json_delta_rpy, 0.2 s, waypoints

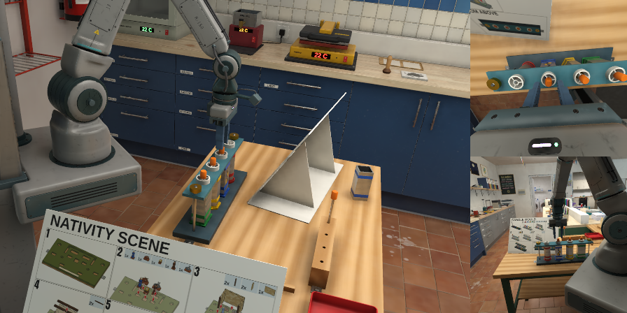R 413 -129 181, 1 0 -100, -77 -64 0, 34. Base. Camera -248 -1070 714, 54 71 -45, 82 -57 8

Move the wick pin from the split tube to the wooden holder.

{"arm": {"position": {"x": -0.2, "y": 0.1, "z": -17.4}, "rotation": {"roll": 0.0, "pitch": -0.1, "yaw": 0.0}}, "base": {"forward": -0.2, "left": 0.0, "turn_left": 0.0}}
